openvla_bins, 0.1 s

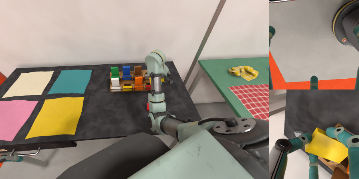R 176 -75 742, 35 24 91, -93 21 30, 39, tips 0 -14 149, 30 16 149, -31 16 149. L -502 288 408, 0 66 76, 88 -36 31, 142, tips 0 82 147, 71 -41 147, -71 -41 147. Base. Head -28 49. Camera 1449, 0 -66 -75

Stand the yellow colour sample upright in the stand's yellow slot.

120 129 125 134 129 115 44 128 128 128 128 128 128 128 128 128 128 128 128 128 128 128 255 128 128 128 128 128 128 128 128 128 128 128 128 128 128
